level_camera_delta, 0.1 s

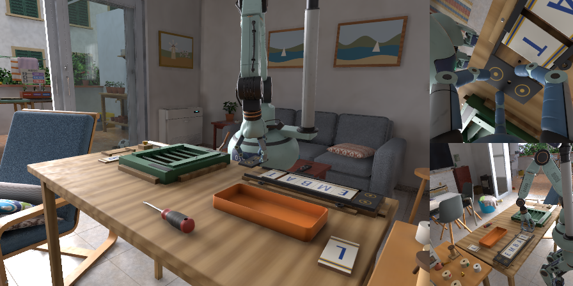R 154 254 956, 15 97 20, -62 26 -74, 51, tips 0 -29 137, 33 15 140, -32 15 140. Base. Camera 319, 1 21 98, 100 -3 0

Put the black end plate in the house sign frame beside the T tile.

R505514502500500499485t500500500i491499498m509498498 B500500500
